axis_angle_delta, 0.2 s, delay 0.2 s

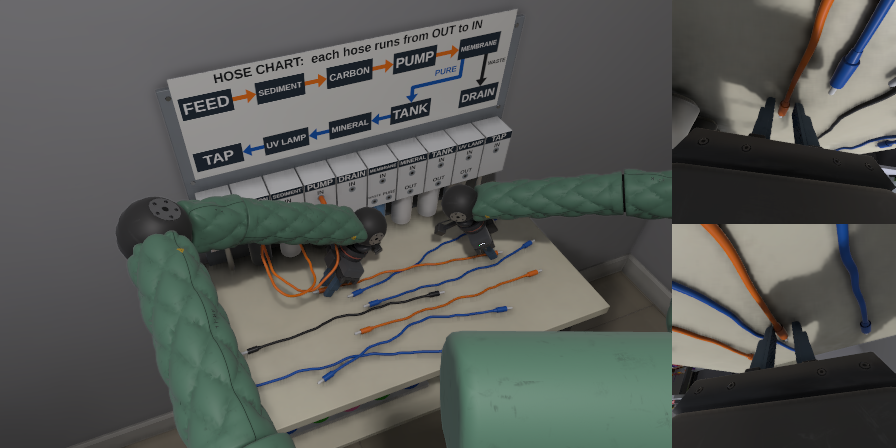R 726 -401 795, -10 -49 -86, 98 -21 0, 24. L 740 39 795, -1 50 -86, -100 -3 0, 25. Camera -41 217 1827, 68 -18 -71, -28 -96 -3

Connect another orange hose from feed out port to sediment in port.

right position: 0.0 0.1 -0.1; rotation: 0.82 -0.56 -0.09 0.2; gripper: 0.0
left position: 0.0 0.0 0.0; rotation: -0.72 0.69 0.03 0.1; gripper: 0.0
